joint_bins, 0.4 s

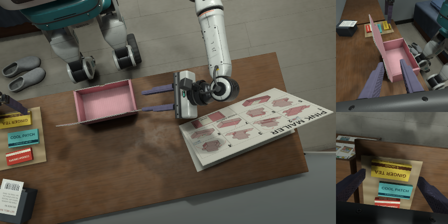R joints 87 74 -85 126 -98 87 -120, 400 -317 84, 17 -2 -98, 15 99 0, 128. L joints 105 38 -115 49 -17 95 -95, 537 195 223, -24 -78 -58, -97 25 6, 40. Torso joints 289. Camera 705 211 997, -15 5 -99, 29 96 0

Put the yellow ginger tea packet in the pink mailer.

128 130 128 128 128 127 126 255 122 129 132 135 143 106 158 80 128
